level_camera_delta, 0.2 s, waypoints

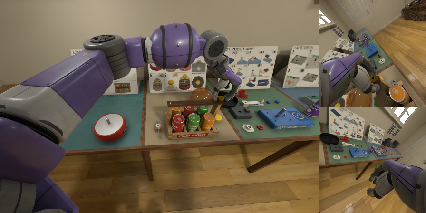R 498 213 -9, 0 100 0, 75 0 66, 22, tips 15 28 125, 23 65 125, 6 65 125, -10 40 66. L 257 282 347, 1 100 0, -99 1 -10, 34, tips 15 -23 125, 24 -71 125, 6 -71 126, -10 -40 65. Base. Head 29 44. Camera 481, 0 69 72, 100 0 0

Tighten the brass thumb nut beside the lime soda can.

R500500500t500500500i500501501m500500500r500500500 L500500500500461501500t500500500i500500500m500500500r500500500 B500500500
